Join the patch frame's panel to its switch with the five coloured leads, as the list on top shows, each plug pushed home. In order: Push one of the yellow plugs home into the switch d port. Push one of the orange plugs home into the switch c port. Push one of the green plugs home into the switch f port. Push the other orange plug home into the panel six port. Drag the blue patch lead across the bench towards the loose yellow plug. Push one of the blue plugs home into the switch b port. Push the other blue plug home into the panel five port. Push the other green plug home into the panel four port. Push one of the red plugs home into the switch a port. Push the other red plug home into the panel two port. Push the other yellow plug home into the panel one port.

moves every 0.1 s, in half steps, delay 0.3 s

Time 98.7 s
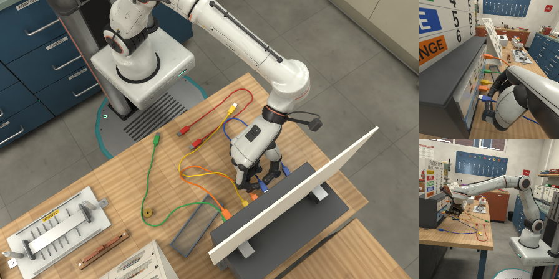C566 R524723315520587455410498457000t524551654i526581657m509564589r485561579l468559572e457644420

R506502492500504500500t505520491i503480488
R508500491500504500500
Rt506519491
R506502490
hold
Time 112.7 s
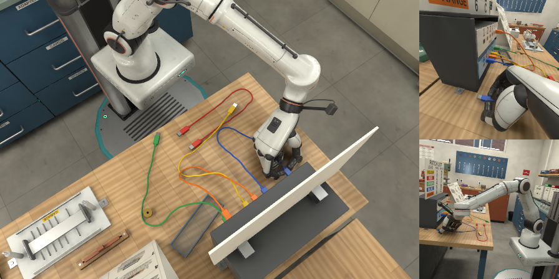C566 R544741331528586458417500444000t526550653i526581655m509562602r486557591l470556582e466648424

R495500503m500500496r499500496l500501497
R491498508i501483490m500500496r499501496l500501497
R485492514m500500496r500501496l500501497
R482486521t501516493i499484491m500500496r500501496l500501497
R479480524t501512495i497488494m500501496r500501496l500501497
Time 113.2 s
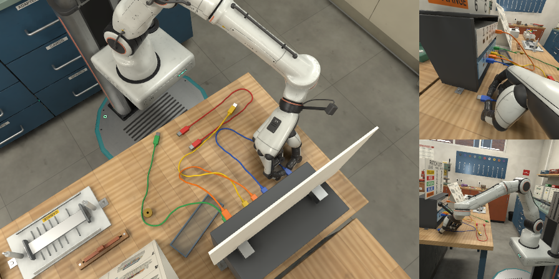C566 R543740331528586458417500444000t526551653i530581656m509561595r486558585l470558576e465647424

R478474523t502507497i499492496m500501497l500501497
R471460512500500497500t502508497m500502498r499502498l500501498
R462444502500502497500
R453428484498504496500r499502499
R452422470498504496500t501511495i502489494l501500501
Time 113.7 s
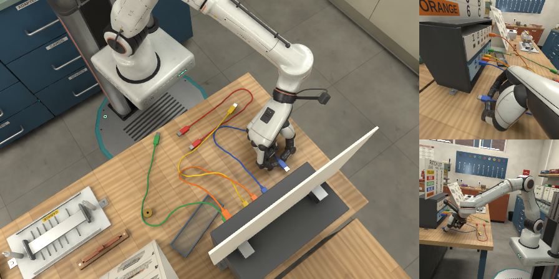C566 R538734337529586458417500444000t525550654i526581656m509563589r486559579l469559572e458642428

R447420460498506496500t501510496i502490495
R444422455498506496500t501508497i501492496r500501500
R441426452497506497500
R438434450498508499500i502491495
R432444444499508502500t501511495i502489494
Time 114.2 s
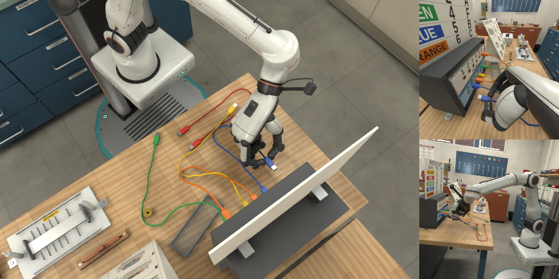C566 R524714328531584455415504447001t525550654i526581656m509564589r485561579l469560572e445636431

R427456440499508504500t502510496i502490495
R430474443502508507500t502511495
R439492448503508508500t502513494i503488493
R461508456502506507500t502515493i503486492
R483518470502504504500t502516492i503484491
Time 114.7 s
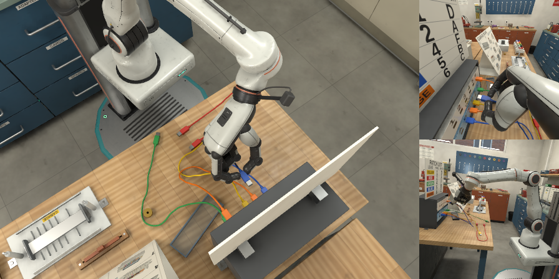C566 R506700313527585454412502453001t525550654i526581656m509564589r486561579l469560572e439635430

R497518485t502518491i502482489
R501514493t502514494i502486492
R501504498t501510496i497490494m500501498r500501498l500500499
Rt501507497i494492496m500501499
Ri498492496r500500499
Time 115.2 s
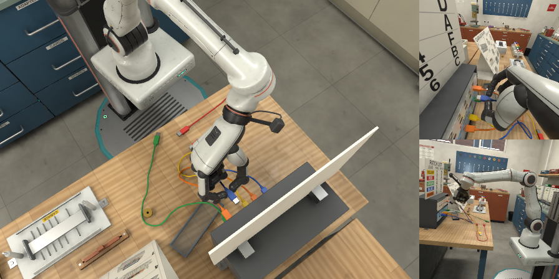C566 R501704305523587456411500455000t525550654i534580656m509564589r486561579l469560572e441637425

Rm500500501l501500501
hold
hold
hold
R497498503
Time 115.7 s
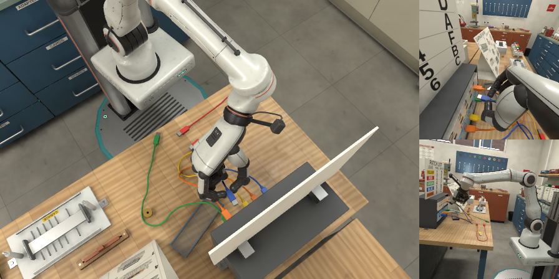C566 R501704305522587455410500456002t525550654i526581656m509565588r486561578l469560572e442637425

hold
hold
R499500502
hold
R500498500
R500498497
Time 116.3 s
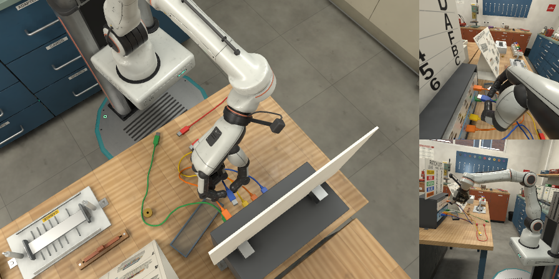C566 R501704305522587455410500456002t525550654i526581656m509565588r486561578l469560572e442637425

R502498494500500503500
R504498493499498504500
R506498492499498504500
R505498491
R506498490500500503500
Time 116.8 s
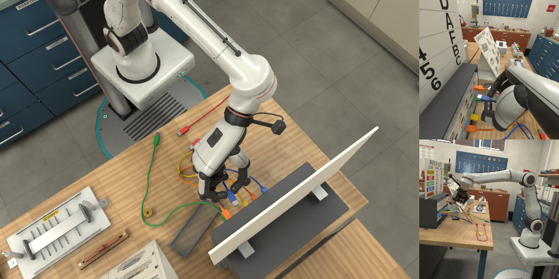C566 R502705304521587455411499455002t525550654i526581656m509565588r486561578l469560572e443637424

R505498491t500509497i501491496r500500501
R504498493
R504498493t501510496i502490495
R504500493498502499500t501509496i502491495
R505500494498506499500t501510496i502490495
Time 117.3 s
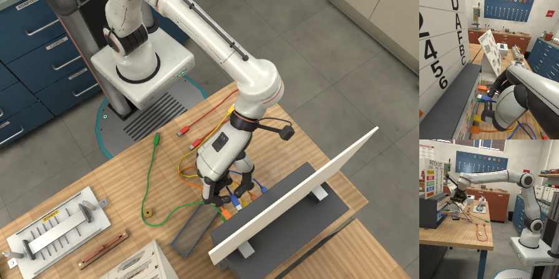C566 R504704301519588456411497455002t525550654i526581657m509565588r486561579l469560572e446639421

R507498495501506498500t501512495i502488494
R506500492500506500500t502514494i503486493
R505500494500504500500t502516493i503484492
R504500495t502518492i503482490
Rt503519491i504480489
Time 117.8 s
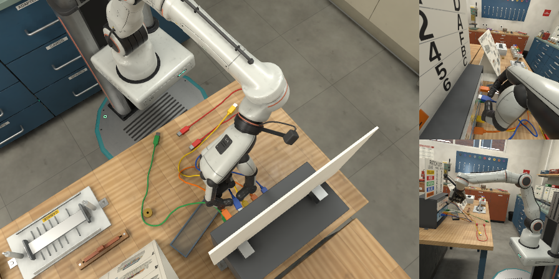C566 R505704300518587455409497459001t524550654i526581657m509565588r486561579l469560572e449641418

hold
Rt503520490
R503500497500500500500
hold
Rt503516492i504483490m500499503r500499501l501499501
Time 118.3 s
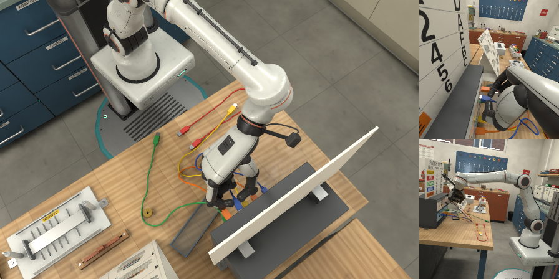C566 R505704300517587454408497460001t524551654i526581657m509565588r486561579l469560572e449641418

Rt502507496i502493495m500498509r500496504l501498505
Rt500498500i499503499m500499509r500497508l501498507
Rt499496501i498505500m500498511r500498512l501497509
Rt500495501i498505500m500500508
Rm500500503r500501504l501498504
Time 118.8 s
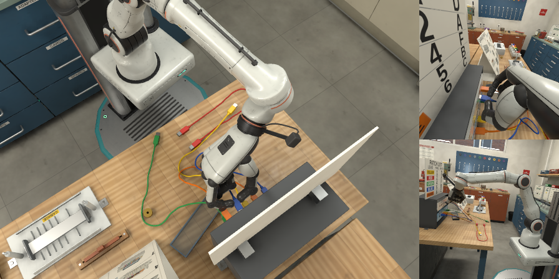C566 R506704300517587454408497461000t524551653i526583656m509563596r486558584l469558577e449642418

Rt500499500i499503501m499500503r500500502l500500502
hold
R493502502497498503500i499502502m500500502
R492502506496496507500
R491502513492496512500
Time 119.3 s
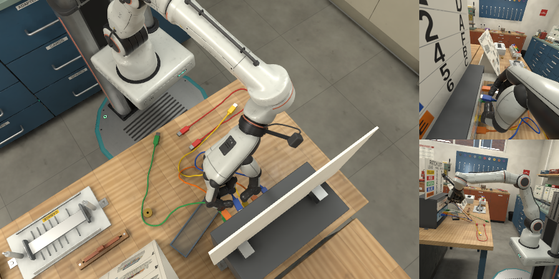C566 R506704299517587454408497460007t524546654i525587656m509561605r486557594l470556584e450642418

R489502519491494516500
R491500516491494516500i500499499
R495500509492496512500i500498499
R499504504495498506500
R499502502497500503500
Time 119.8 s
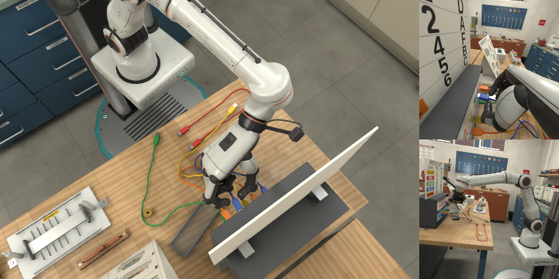C566 R504705302510586450411485457007t524546654i525589658m509562606r486557594l470556585e449640421

Ri500499500
hold
Ri500499500
R496498499t500504500i501495500
R494498495
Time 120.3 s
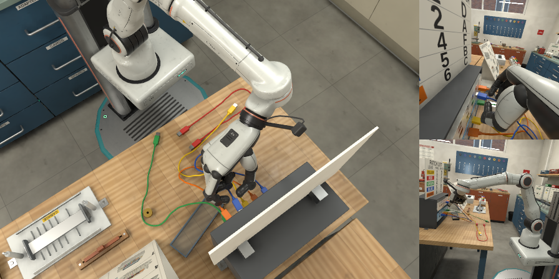C566 R504705302506585447413479456007t524547654i525587657m509562606r486557594l470556585e449640421

Rt500504500i500494500
R496500499t500503500i500495500
R496498499t500503500i501494500
R495494493t500498500i500497499
R499494492t501504497i501495496m500500499r500500498l501500499
R505496491t502512494i502488493m500500496r500500496l501500496
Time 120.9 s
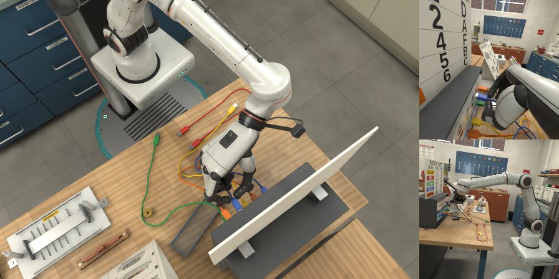C566 R503706301506585447412479456000t524551655i526580658m509562605r486557594l470556585e449640421

R508496491t503520490i504481489m500499495r500500496
R512496489t503521490m500500495r500500496l501501496
R512498489i504480488m500500495r500500496l501501496
R512502489m500500496r500500496
R506502492i505479487m500500496r499501496l500501497
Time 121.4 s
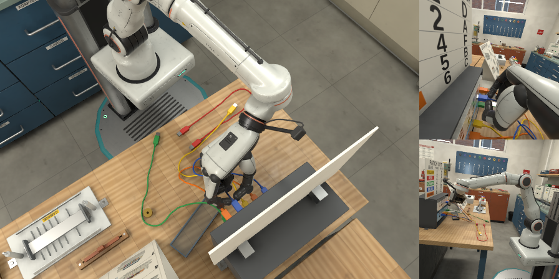C566 R503705300506585447412479457000t523552654i526580657m509561600r486557589l470556580e450641420

R505500491i504478487m500500496r499501496l500501497
R501500496m500500496r500501496l500501497
R496500502m500500496r500501497l500501497
R495500503
Rm500502498r499502498l500501498
